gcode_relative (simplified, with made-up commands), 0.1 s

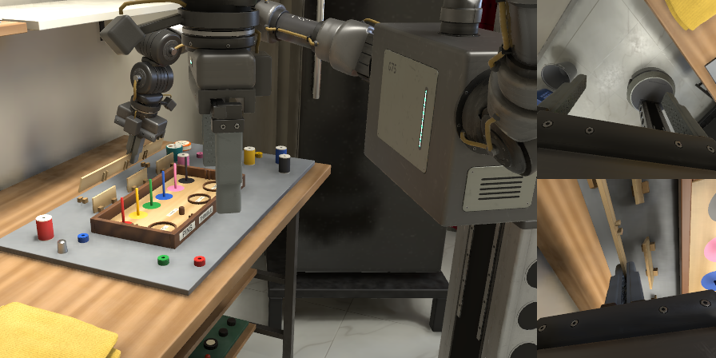R 610 -457 83, 27 -17 -95, -80 51 -32, 3. L 499 405 352, 0 0 -100, 0 -100 0, 110. Camera 560 926 549, -19 -91 -36, -98 19 2

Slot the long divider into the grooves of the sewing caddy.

T1 G91 G1 X-13.8 Y17.7 Z7.1 A0.8 B1.3 C0.2 S0.0
